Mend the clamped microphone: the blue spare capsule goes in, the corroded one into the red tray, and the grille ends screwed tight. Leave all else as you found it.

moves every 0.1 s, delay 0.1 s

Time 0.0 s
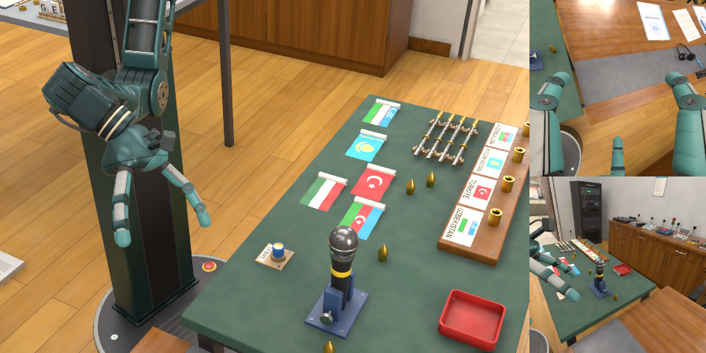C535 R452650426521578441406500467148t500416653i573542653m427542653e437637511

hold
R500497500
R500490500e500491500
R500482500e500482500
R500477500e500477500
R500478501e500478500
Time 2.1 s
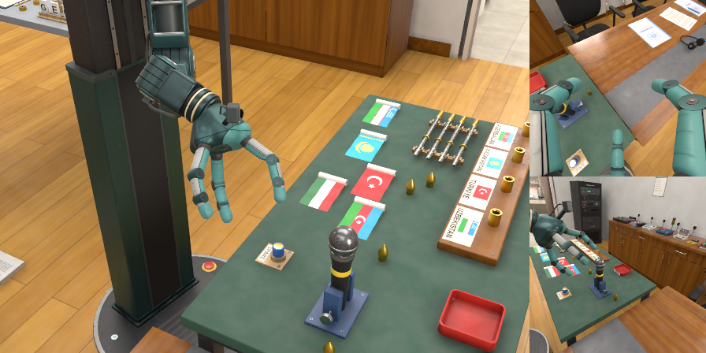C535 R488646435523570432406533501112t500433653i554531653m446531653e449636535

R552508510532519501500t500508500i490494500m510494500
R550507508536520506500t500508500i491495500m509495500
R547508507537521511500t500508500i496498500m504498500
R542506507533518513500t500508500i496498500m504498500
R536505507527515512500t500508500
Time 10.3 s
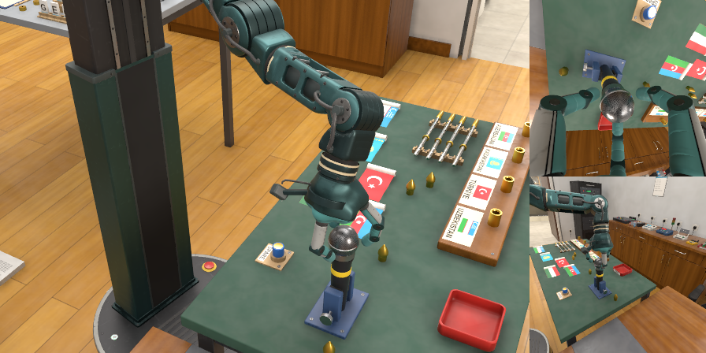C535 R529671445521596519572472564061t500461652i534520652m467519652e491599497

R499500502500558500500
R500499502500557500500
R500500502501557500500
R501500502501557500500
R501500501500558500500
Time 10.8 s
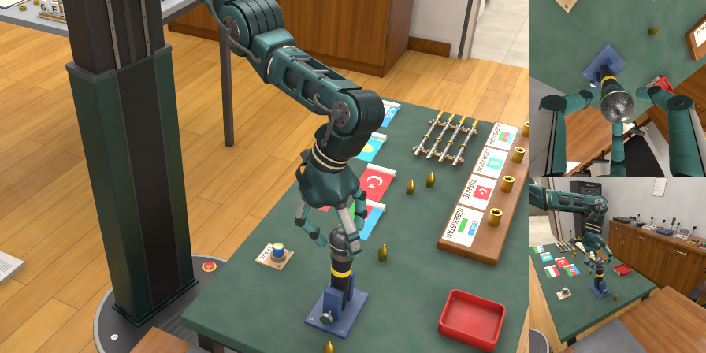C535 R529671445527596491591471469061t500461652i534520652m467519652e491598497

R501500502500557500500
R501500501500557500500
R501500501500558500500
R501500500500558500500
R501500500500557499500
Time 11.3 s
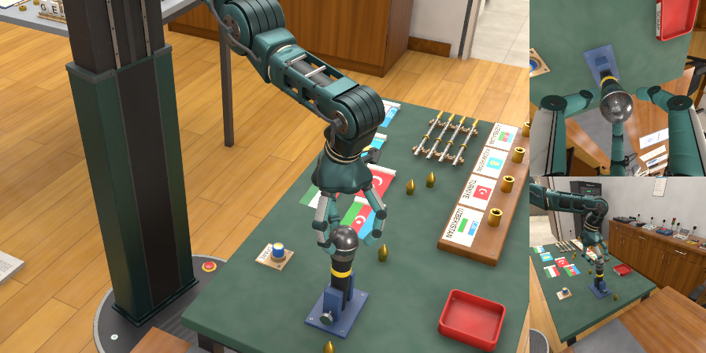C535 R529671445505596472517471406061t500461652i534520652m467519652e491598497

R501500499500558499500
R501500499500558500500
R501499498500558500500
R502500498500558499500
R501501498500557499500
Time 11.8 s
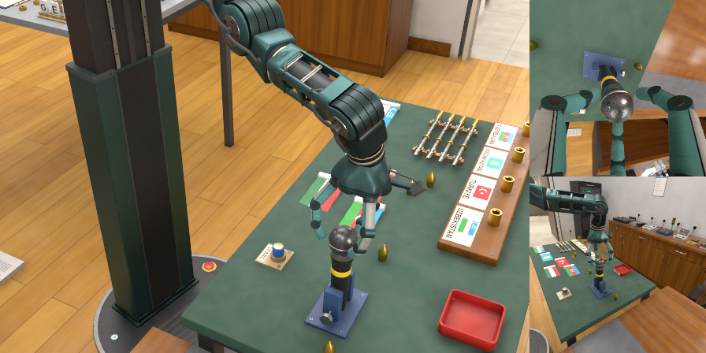C535 R530671445476596484420471448061t500461652i534520652m467519652e491598497

R500500498500557500500
R500500498500558500500
R500500498500557500500
R499500498500555500500
R500500499499546500500
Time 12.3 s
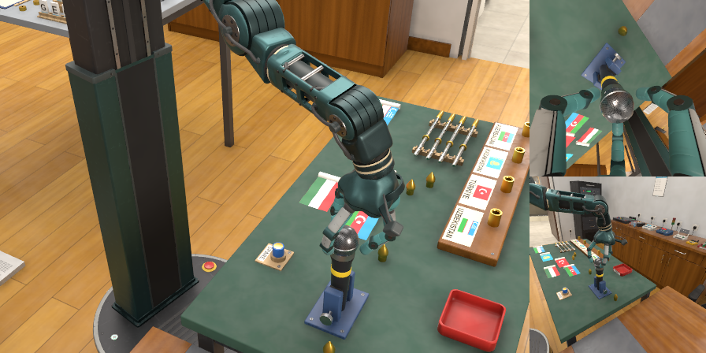C535 R529671445473596511411471534061t500461652i534520652m467519652e491598497

R500500499499533500500
R500500500500517500500
R500500500500506500500
hold
hold
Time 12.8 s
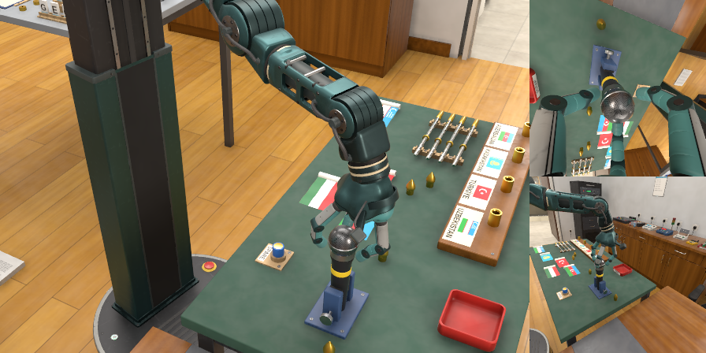C535 R529672445480596520432471567061t500461652i534520652m467519652e491598497

R501499501500499500500t500502500i498499500m502499500
R501499502500498500500t500505500i496498500m504498500
R500499501500497500500
R500500500500497500500t500505500i497498500m504498500
R500500500500497500500t500505500i497498500m504498500
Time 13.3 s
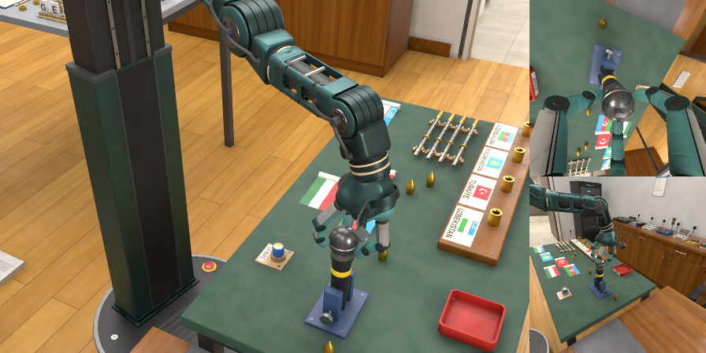C535 R530671445479596519430471565053t500466652i531518652m471517652e491599498

R500500500500494500500i497498501m504498500
R500500501500484500500t500499500i497498501m501499500
R500499502500472500500t500501500i501500500
R500500503500459500500t500508498i493496497m509495497
R500500502501448500500t500515495i486492494m516491493
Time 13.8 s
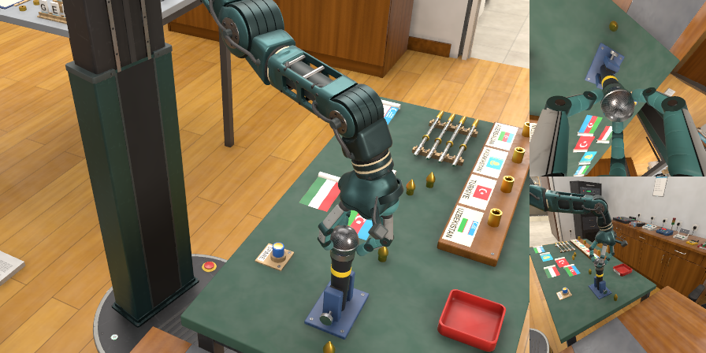C535 R530671445474596512413471540049t500467653i529517653m472516653e491599498

R500500502501444500500t500519493i480488491m521488491
R499500502500443500500
R499499502500443500500
R499499502500443500500
R499499501500443500500m519489491
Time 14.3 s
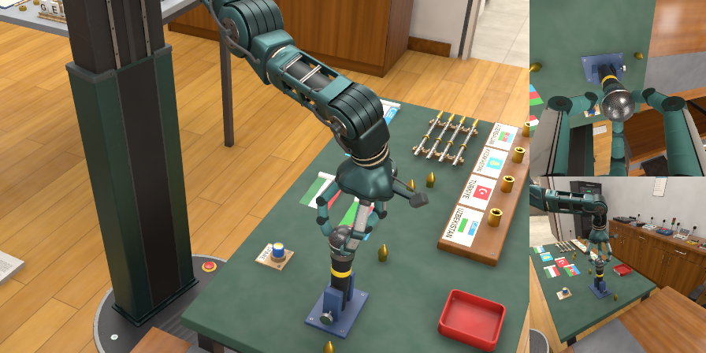C535 R530671446476596484421471446045t500469652i527516652m474515652e491599498

R498499500500443500500
R498499500500443500500
R499499500500443500500
R499500499500443501500
R499499499500442501500
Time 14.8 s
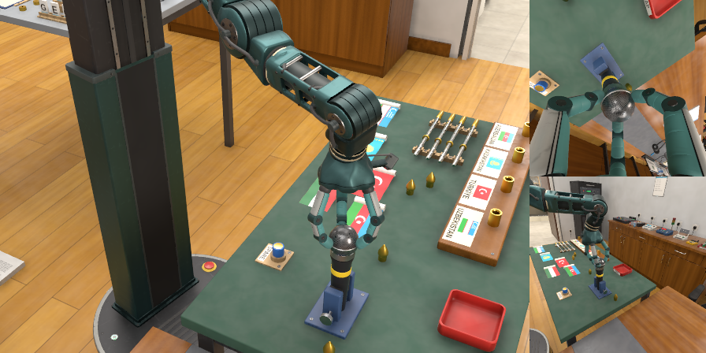C535 R529671446502596472506471404045t500469652i527516652m474515652e490599498

R499499499500442500500
R500500498500443500500
R500499498499443500500i482489492m519488491
R500499499499443500500
R501500498499442500500
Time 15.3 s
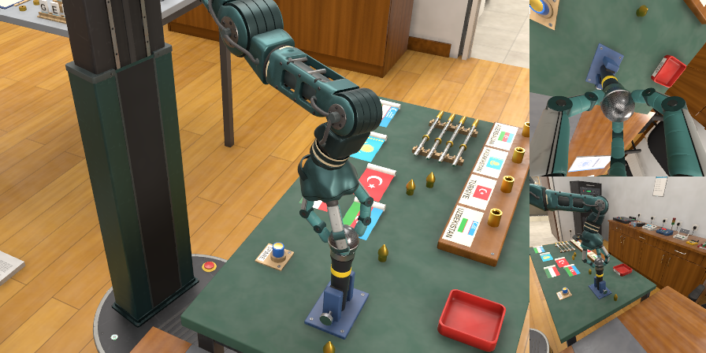C535 R529671445526596488586471457045t500469652i527516652m474515652e491598497

R501499498499442501500i482488492m519488491
R502499499499442500500i482488492m519488491
R502499499499442500500i483488492m519488491
R502498499499443500500i483488492m519488491
R503498500499442500500i483488492m519488491
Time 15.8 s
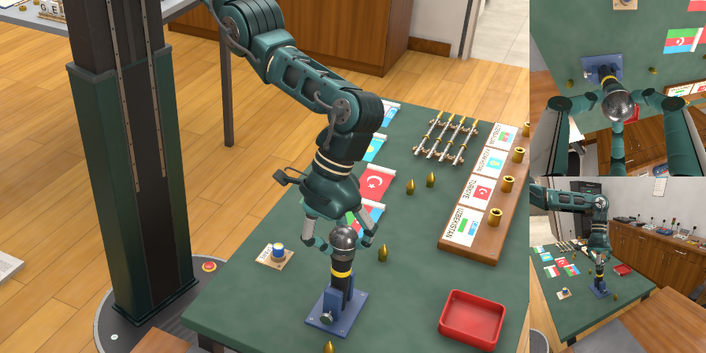C535 R529671445523596517580471553045t500469652i527515652m474515652e491598497

R503498500499442499500i483488492m519488491
R503497501499442499500i483488492m519488491
R503497501499443499500i483488492m519488491
R502496501500445499500i483488493m519488491
R502496501500454499500i483488493m519488491
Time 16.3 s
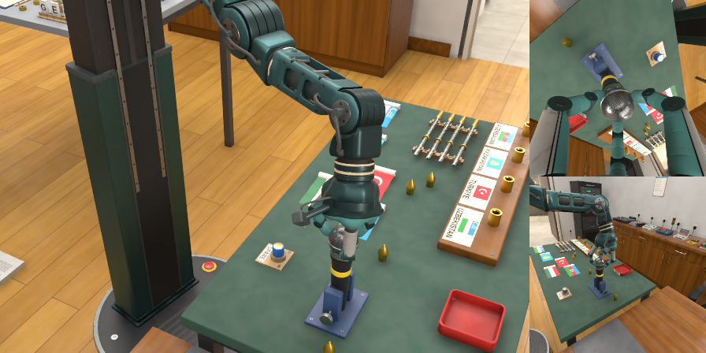C535 R529671445498596529494471596045t500468652i527515652m474515652e491599498

R501496501499466499500i484488492m519488491
R501496501499482499500i483488492m519488491
Ri483488492m518488491
Ri483487492m518488491
Ri483487492m518488491
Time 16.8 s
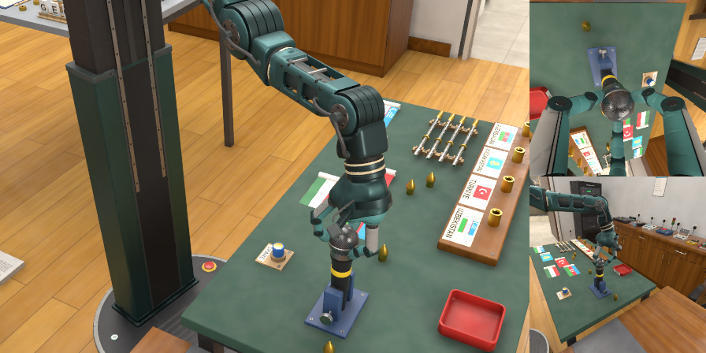C535 R530671445486596525456471585045t500468652i527515652m474515652e491600498

R499499501500500500500i484487492m518487491
Ri484487492m518487491
Ri484487492m518487491
Ri484487492m518487491
Rt500516495i486489494m516489493
R499497501500501500500t500507498i494495498m507495498
R499496500500503500500t500499500i501500500m499500500
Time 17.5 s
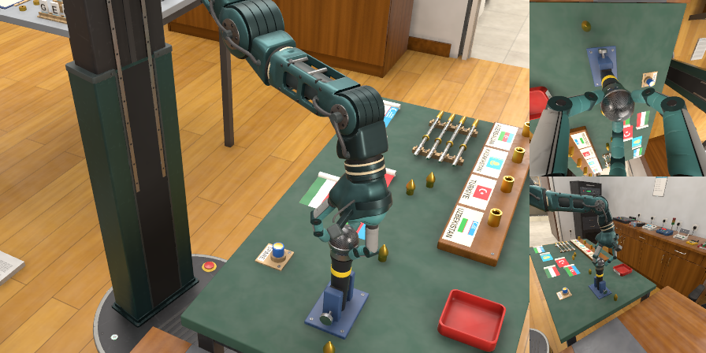C535 R530671445486596525455471585045t500468652i527515652m474515652e491599498

R499497500500504499500t500499500
R499498500500504499500t500499500i502501500m499501500
R499500500499512500500t500499500i502501500m498501500
R499501499499522500500t500497499i504502500m496502500
R499502500500536500500t500496499i504502500m495503500
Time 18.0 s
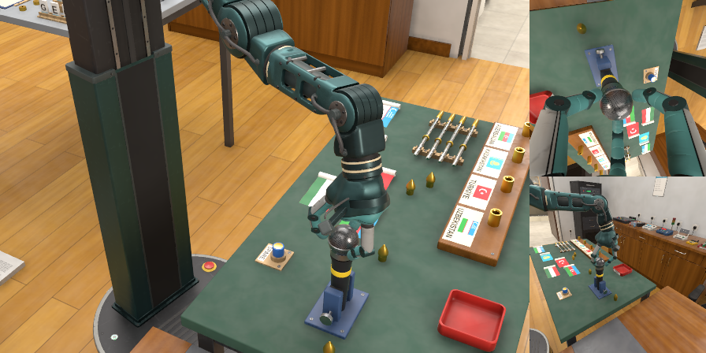C535 R529670445490596526468472590051t500465653i529517652m472516652e490599498

R498502500501550500500t500496499
R498501500500556500500t500499500i502501500m497502500
R498500500500558500500
R499500501500558500500
R499500502500557501500
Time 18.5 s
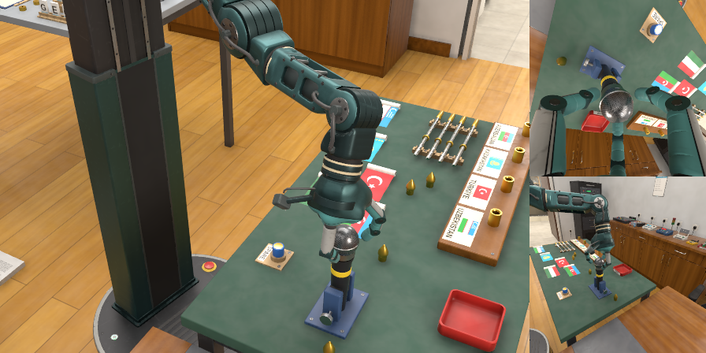C535 R529671445516596524553471579060t500462652i533519652m467519653e490599498

R500500502500557501500
R500499502500558500500
R500499502500558500500
R500500502500557500500
R501500502500557500500
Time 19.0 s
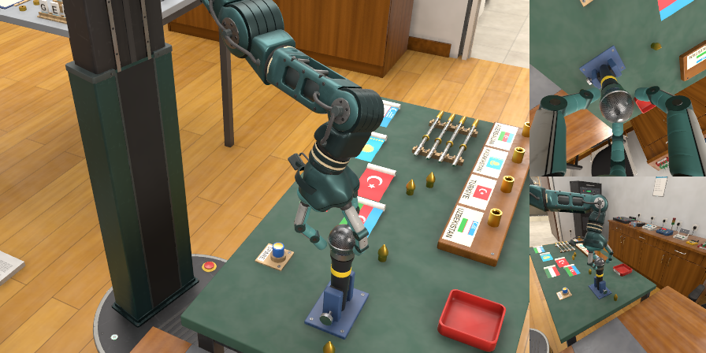C535 R529671445528596494594471482060t500462652i533519652m467519653e491599498

R500500502500558500500
R501499501500558500500
R501500501501557500500
R502500500500557500500
R501500500500558500500
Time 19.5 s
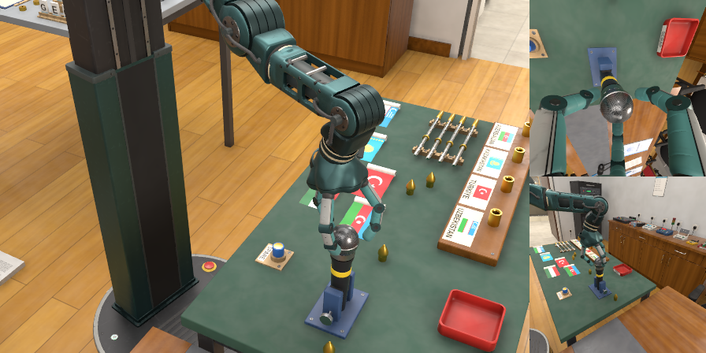C535 R529671446512596474540472413060t500462652i533519652m467519653e491598497

R501500500500558500500
R501500499500558499500
R501500499500558499500
R501500499500558500500
R501500498500557500500
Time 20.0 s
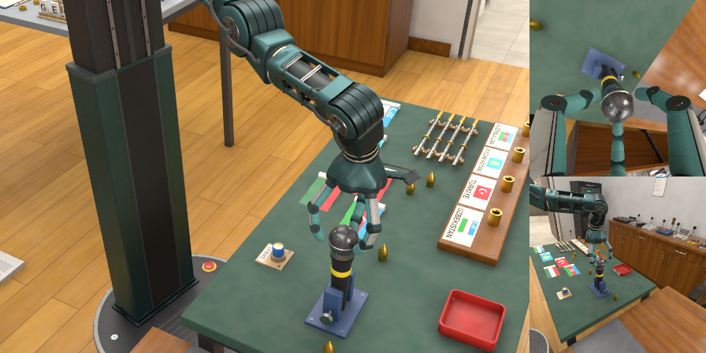C535 R529671445483596477443471423060t500462652i533519652m467519653e491599497

R501500498500557499500
R500500498500557499500
R500500498500558500500
R500500498500557500500
R500500499500557500500
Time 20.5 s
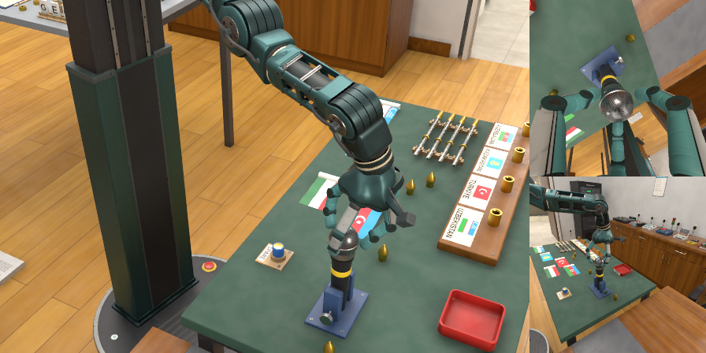C535 R529671445472596504405471511060t500462652i533519652m467519653e491598497

R500500499499548500500
R500500499499536500500
R500500500500520500500
hold
R500500500500501500500
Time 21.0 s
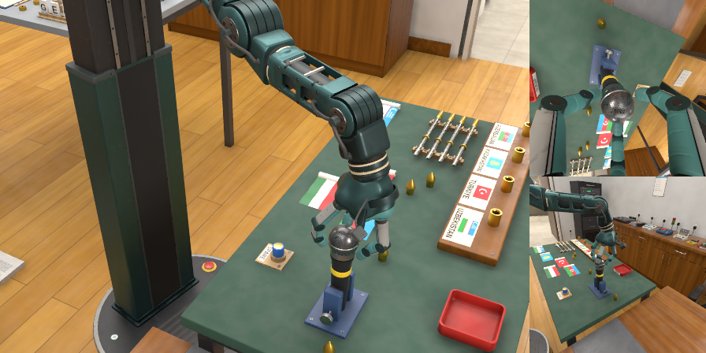C535 R530671445480596520432472567060t500462652i533519652m467519653e491599497

hold
Rt500501500i499499500m502499500
R500500500500499500500t500504500i496498500m504497500
R500500500500498500500t500504500
R500500500500497500500t500504500i496498500m504497500
R500500501500497500500t500504500i496498500m504497500
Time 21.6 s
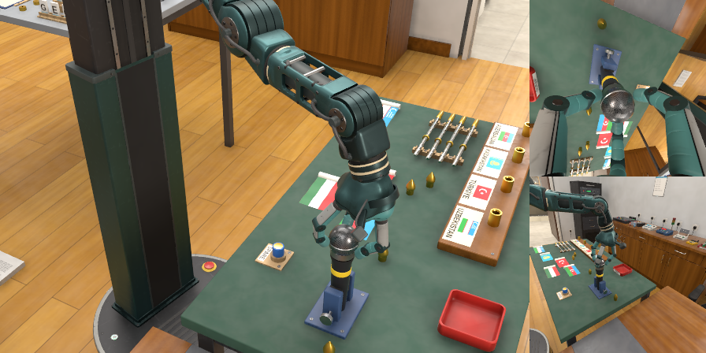C535 R530671445480596520430472566052t500465652i530517652m470517652e491599497

R500500501500497500500t500504500i496498500m504497500
R500500501500496500500t500499500i499500500m500500499
R501500501500487500500t500505499i493496498m507496498
R501500501500474500500t500512496i486492494m515491494
R501500501500461500500t500518494i479488491m521488491
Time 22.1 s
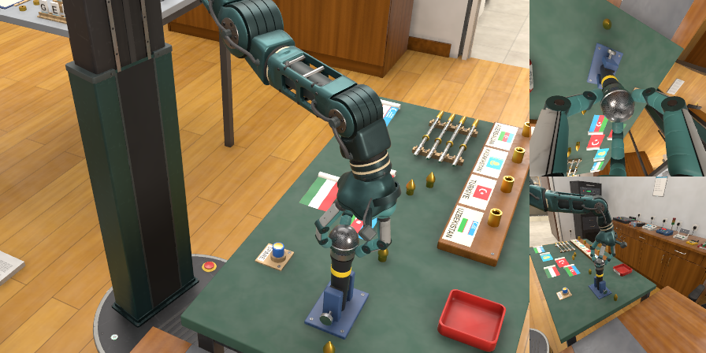C535 R530671445476596516421472554048t500467652i528516652m473516652e491599498

R501500502500450500500i480488491
R500499502500444500500
R500499502500443500500
R500500502500443500500
R499499502500443500500
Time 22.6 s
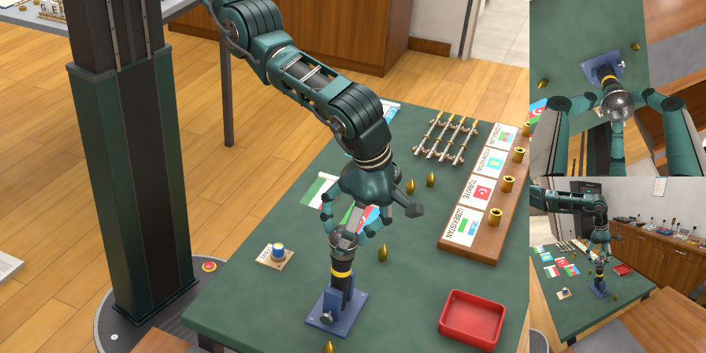C535 R529671445473596490410471468045t500468652i527515652m474515652e491599498

R499499501501443500500
R499500501501443500500
R498499501500443500500
R498499500500443500500
R499500500500443501500
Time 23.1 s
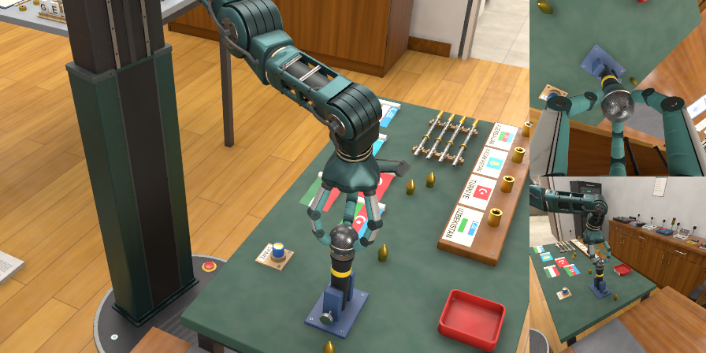C535 R529671445495596472483471406045t500468652i527515652m474515652e490599498

R499499499500443501500
R499499499500443500500
R499500499500443500500
R499500499499443500500
R500499498499442500500
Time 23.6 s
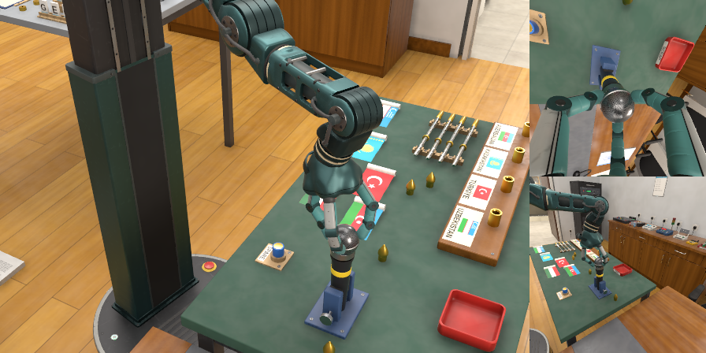C535 R529671445522596482573472437045t500468652i527515652m474515652e491598497

R500499498499442500500
R500500498499443501500
R501499498499443501500t500516494i481488491m518489492
R501499498499443500500i481488491m518489492
R502499498499442500500i481488491m518489492
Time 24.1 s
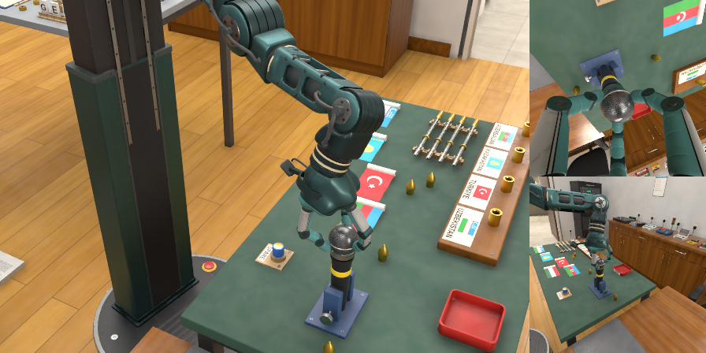C535 R529671445526596513587471541045t500468652i526515652m474515652e491598497

R502498499499442500500i482488491m518489492
R502498499499442499500i482488491m518489492
R502497499499442499500i482488491m518489492
R502497500499443499500i482487491m518489492
R503496500499444500500i482487491m518489492
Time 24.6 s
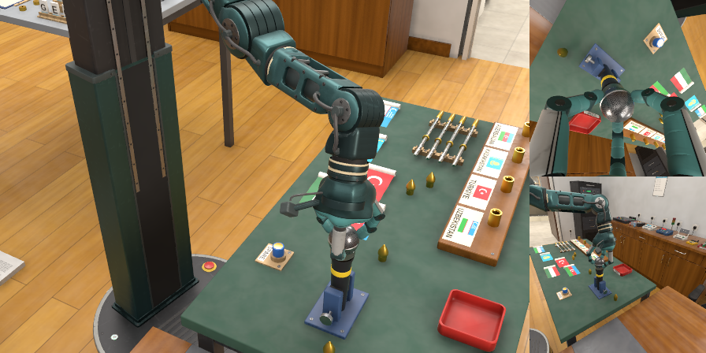C535 R529671445505596529517471594045t500468652i526515652m474515652e491599498

R502496500499452499500i482487491m518489492
R502496500499464499500i482487491m518489492
R501496500499479499500i482487491m518489492
Ri482487491m518489492
Ri482487491m517489492
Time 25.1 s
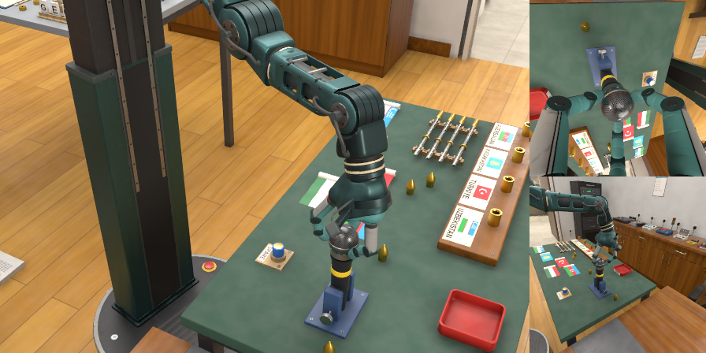C535 R529671445486596525456472585045t500468652i526515652m474515652e490600498

Ri482487491m517488492
R499499501500500500500i482487491m518488492
Ri482487491m517488492
Ri482486491m517488492
Rt500517494i482486491m517488492
Rt500516494i483487492m517489493
R500498500500501500500t500508498i492494497m508494497
R500496500500502500500t500499500i500500501m500500501
R500496500500503500500i501500500m499500500
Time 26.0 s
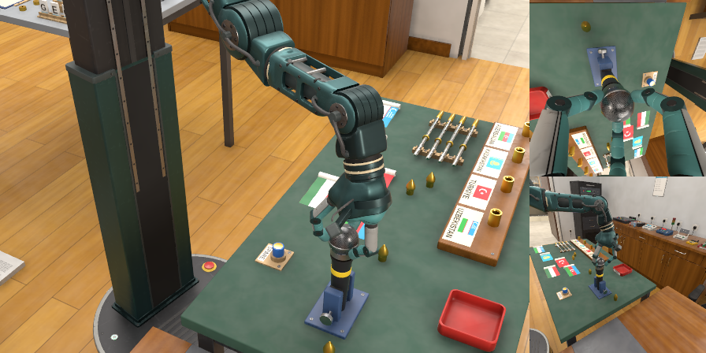C535 R529671445487596525456472585046t500468652i527515652m474515652e490600498

R500498500500503500500t500499500i501501500m499501500
R500501500500509500500t500498500i502501499m498501499
R499502500500519500500t500497500i503502500m497502500
R498502500500533500500t500495500i504502500m495503500
R498502500500545500500t500497500i504502500
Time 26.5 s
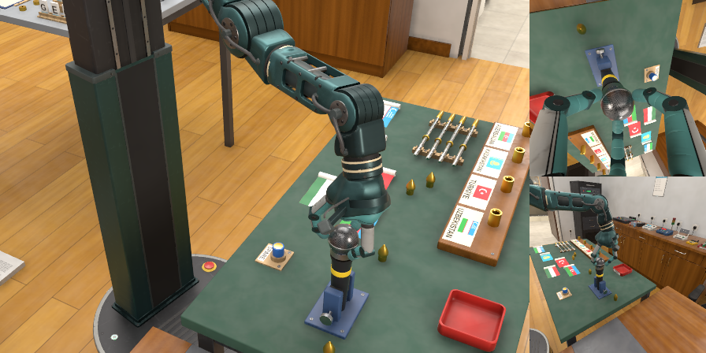C535 R530670445491596527470472591052t500464653i529517652m471517652e491599498

R498501500500552500500
R498500501500554500500
R498500501500555500500
R499500501500554500500
R499500502500554500500
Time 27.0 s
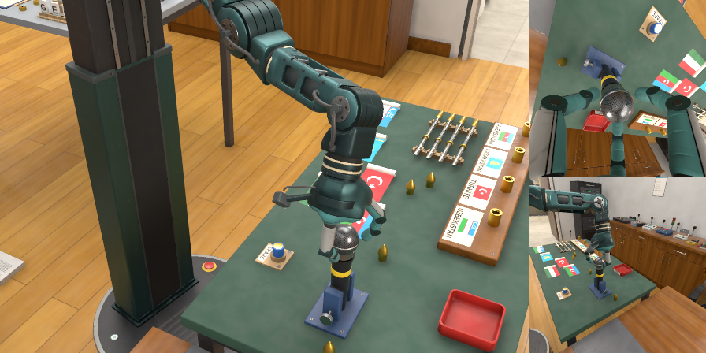C535 R529671445517596523555471579060t500461653i533519652m467519652e490599498

R500500502500554500500
R500500502501554500500
R500499502501554500500
R500500502500555500500
R500500502500554500500
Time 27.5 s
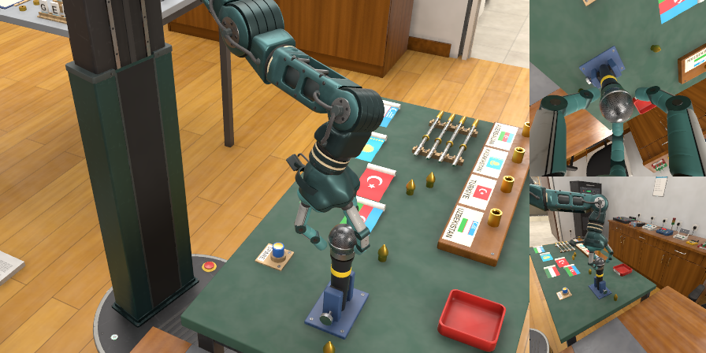C535 R529671445528596496595471487060t500461653i533519652m467519652e491599498

R501500502500547500500
R500499501500537500500
R500500500501523500500
R500500499501510500500
hold
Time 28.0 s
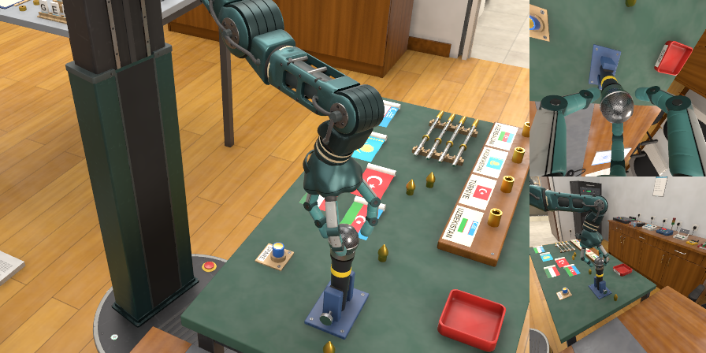C535 R529671446520596480567472431060t500461653i533519652m467519652e491598497

hold
R499500500500499500500t500504500i497498500m503498500
R499499499499498500500t500505500i496498500m504497500
R500499499500497500500t500505500i496498500
R500500500500496500500t500505500i496498500m504497500
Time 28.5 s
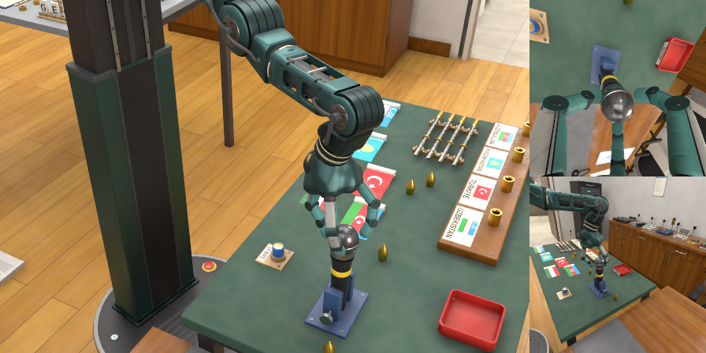C535 R529670445520596479567472431055t500464653i531518652m469518652e491598497

R500500499500496500500t500500499i496498500m504498500
R500500500500495500500i496498500m504497500
R500500499500485500500t500505498i496497498m505497498
R500500499500472500500t500513497i488493495m512493495
R499500499500460500500t500519494i481489491m519489491
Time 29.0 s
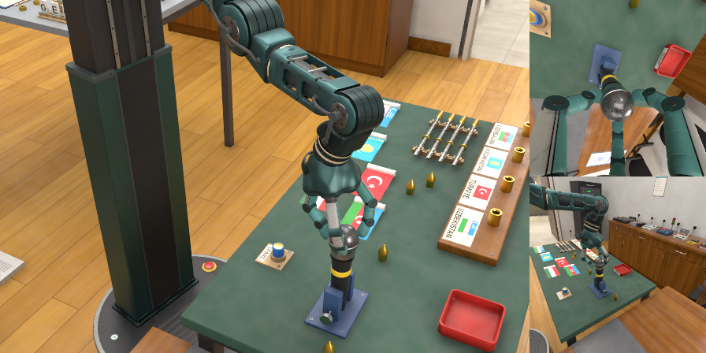C535 R529670445522596483575472441049t500465652i528516653m473516653e491598497

R500500498500452500500i480488491m520488491
R500500498500448500500
R501499498499447500500m519489491
R501499498499447500500
R501499498500447500500
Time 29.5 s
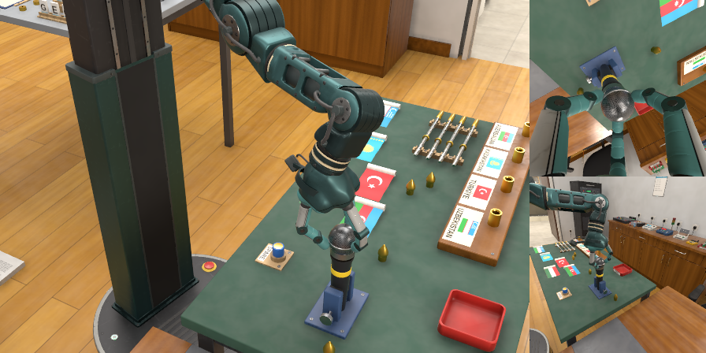C535 R529670445528596506594472518046t500467652i527516652m474515652e491598497

R501498498500447500500
R501498498500447500500
R502499499500447500500
R502499500500447500500
R502499500500447499500
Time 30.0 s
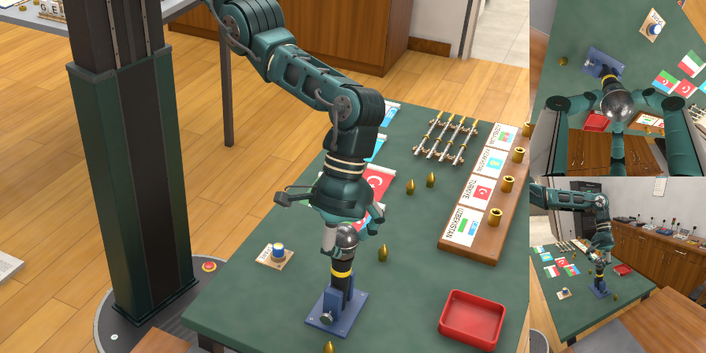C535 R529670444511596527537471588046t500467652i527516652m474515652e491598497

R501499500500449499500
R501499500499458500500
R501499500499468500500
R500499500500482500500
hold
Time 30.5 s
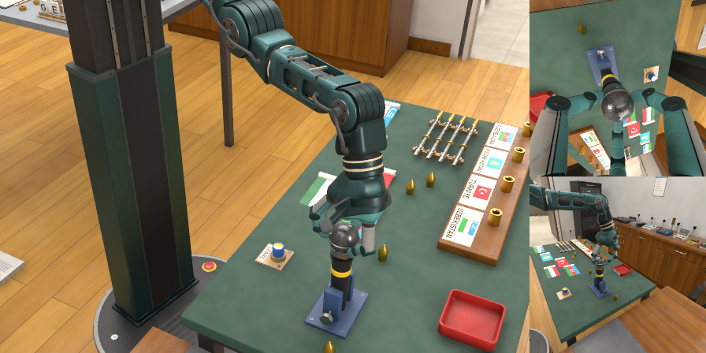C535 R530669445488596526461472587046t500467652i527516652m474515652e491599498

hold
hold
hold
R500497500
R500494501i481488491m519488491
R500486501i481487491m519488491
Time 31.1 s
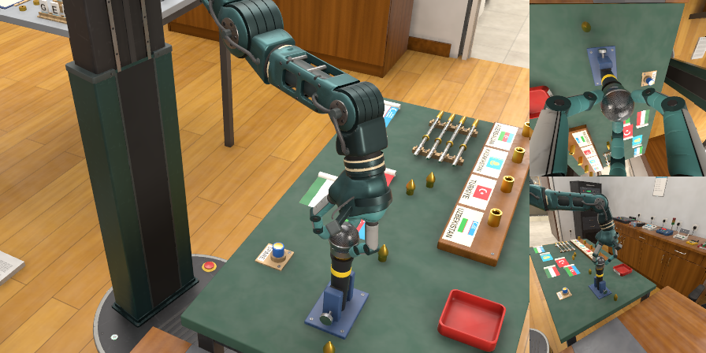C535 R529669445487596525456472585046t500467652i527516652m474515652e490599498

R499478501i481487491m519488491
R498472501i481487491m519488491
R495473502500501500500i481487491m519488491
R485486503500503500500i481487491m519488491
R473503504500506500500i481487491m519488491
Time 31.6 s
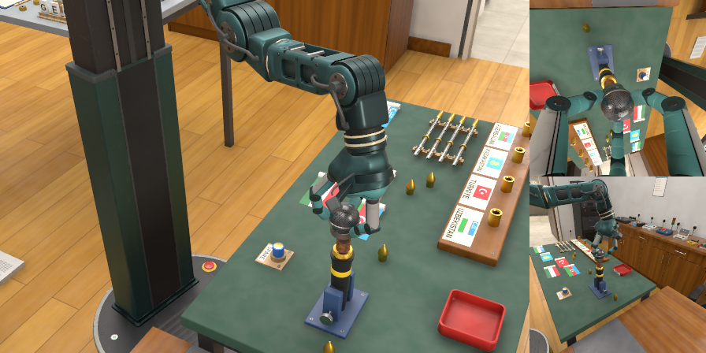C535 R529657445487596525457472586046t500467652i527516652m474515652e489602499

R462522506501508500500i481487491m519488491
R458535507501509500500i481487491m519488491
R457544507500509500500i481487491m519488491
R459547507500509501500i481487491m519488491
R463550506500509501500i481487491m519488491
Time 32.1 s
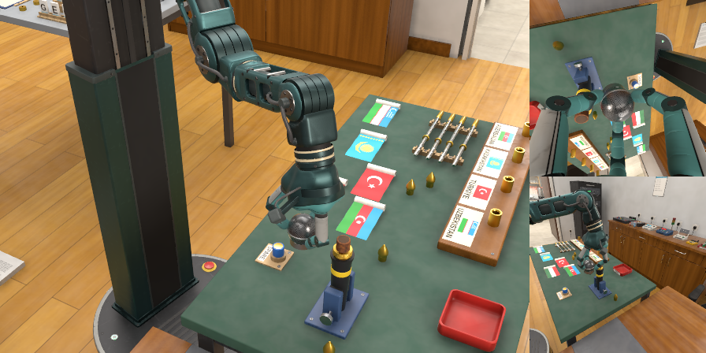C535 R510670448491596527469472591046t500467652i527516652m474515652e477616506

R467551506500509500500i481487491m519488491
R473550505500508500500i481487491m519488491
R479547503500506500500i481487491m519488491
R489537501500504500500i481487491m519488491
R495527501t500517495i481487491m519488491
